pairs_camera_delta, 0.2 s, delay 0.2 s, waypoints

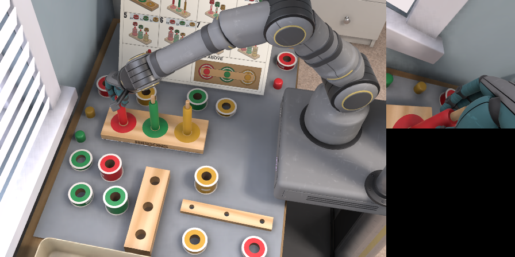R -181 -71 1198, -1 57 82, -64 -64 43, 15, tips 12 25 104, 20 53 105, 6 53 104. Base. Camera 1848, 2 -56 -83

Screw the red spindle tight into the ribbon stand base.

position x=+0 y=-1 z=+0 rotation rx=-0.2 ry=+28.1 rz=+41.2 grip=-15 thumb thumb_x=+3 thumb_y=+13 thumb_z=-3 index index_x=-1 index_y=-5 index_z=-1 middle middle_x=+0 middle_y=-4 middle_z=-2 | base forward=+0 left=+0 turn_left=+0.0
